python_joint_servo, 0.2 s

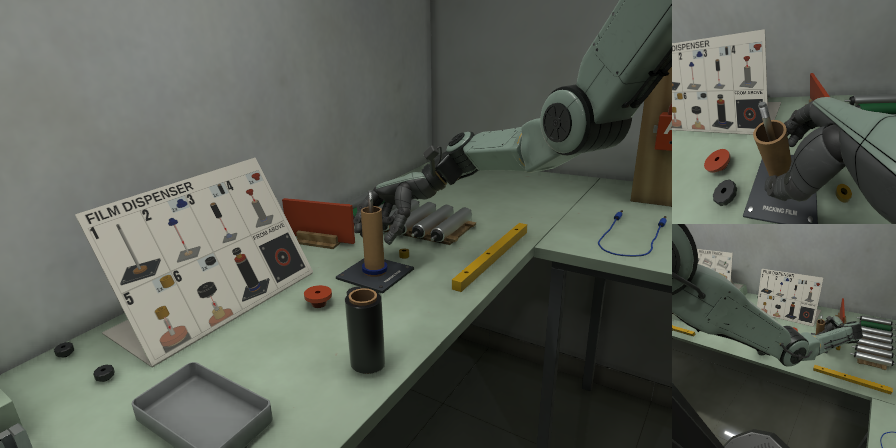R joints -16 29 48 56 -63 -31, 589 360 102, -44 50 -74, 75 66 0, 62, tips 19 16 148, 31 97 150, 8 97 150, -13 48 80. Torso joints 801. Camera -444 449 538, 93 0 -37, -3 -100 -8
arm.servo_j([-0.282, 0.498, 0.836, 0.972, -1.108, -0.543])
arm.gripper.move(0.062)
arm.move_thumb(0.019, 0.016, 0.148)
arm.move_index(0.031, 0.097, 0.150)
arm.move_middle(0.008, 0.097, 0.150)
arm.move_ring(-0.013, 0.048, 0.080)
torso.move(0.801)

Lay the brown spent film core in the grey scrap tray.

arm.servo_j([-0.291, 0.494, 0.826, 0.977, -1.090, -0.550])
